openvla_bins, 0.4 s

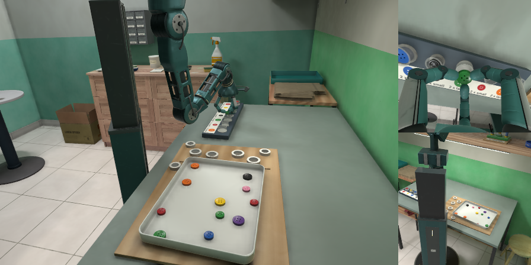R 147 -99 1295, 4 91 40, -51 37 -78, 25, tips 0 -21 136, 18 10 137, -18 10 136. Base. Camera 509, -4 -91 -41

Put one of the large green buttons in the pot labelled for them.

128 139 133 128 128 128 18 128 128 128 128 128 128 128 128 128 128 128 128
